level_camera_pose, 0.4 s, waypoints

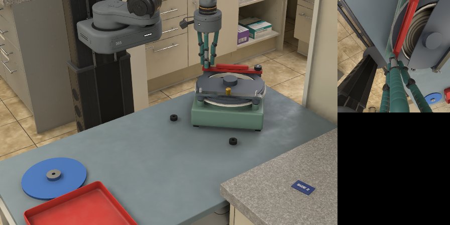R 117 843 1699, 0 100 0, 76 0 -65, 26. Base. Camera 993, -2 53 85, 100 3 0
R529711675500600500576500435026 B500500500

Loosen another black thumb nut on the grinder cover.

R529711675499600500599501483041
